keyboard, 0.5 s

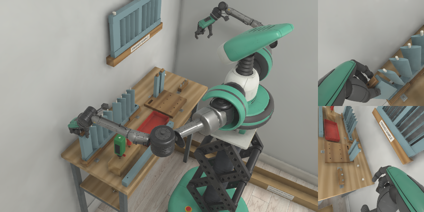R 334 975 1717, 0 100 1, -96 0 -27, 41, tips 16 9 116, 15 85 118, 6 43 74, -9 40 66, -21 39 59. L -292 1092 971, 7 100 -2, 73 -6 -68, 14, tips 21 -31 127, 22 -62 124, 1 -58 121, -10 -40 67, -22 -39 60. Base. Camera 1291, 4 68 74, 100 -6 0

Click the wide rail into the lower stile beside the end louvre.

R> x1 L> r15 x13
